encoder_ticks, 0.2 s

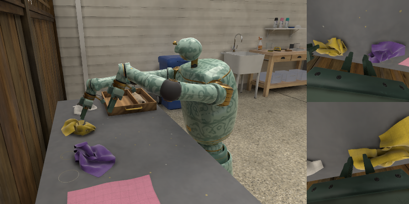R joints 105 14 -86 41 98 -82 51, 793 -186 41, 41 0 -91, -1 100 0, 29. L joints 120 18 -88 84 112 -105 99, 652 58 163, 42 0 -91, 1 100 0, 29. Torso joints 165. Base. Camera 766 1106 563, -30 -89 -33, -95 32 0
3245,2210,1070,2513,3167,1118,2633,29,3417,2252,1047,3002,3322,852,3170,29,165,0,0,2048

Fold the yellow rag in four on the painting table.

3240,2191,1074,2474,3164,1129,2609,29,3417,2252,1047,3002,3322,852,3169,29,165,0,0,2048
